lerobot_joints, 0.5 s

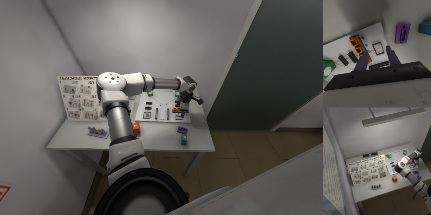R joints -10 101 106 100 82 72 32, 648 -318 75, 0 0 -100, -87 49 0, 50. Torso joints 685. Base. Head -20 48. Camera 244 -27 655, 63 -23 -74, -34 -94 0
{"j1.pos": -9.6, "j2.pos": 100.9, "j3.pos": 106.3, "j4.pos": 99.7, "j5.pos": 81.6, "j6.pos": 72.1, "j7.pos": 32.2, "grip.pos": 45, "t1.pos": 684.8, "forward.pos": 0.0, "left.pos": 0.0, "turn_left.pos": 0.0, "pan.pos": -20.0, "tilt.pos": 47.9}

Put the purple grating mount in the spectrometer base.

{"j1.pos": -13.3, "j2.pos": 101.7, "j3.pos": 108.0, "j4.pos": 115.9, "j5.pos": 86.8, "j6.pos": 68.8, "j7.pos": 28.5, "grip.pos": 52, "t1.pos": 684.8, "forward.pos": 0.2, "left.pos": 0.0, "turn_left.pos": 0.0, "pan.pos": -20.0, "tilt.pos": 47.9}
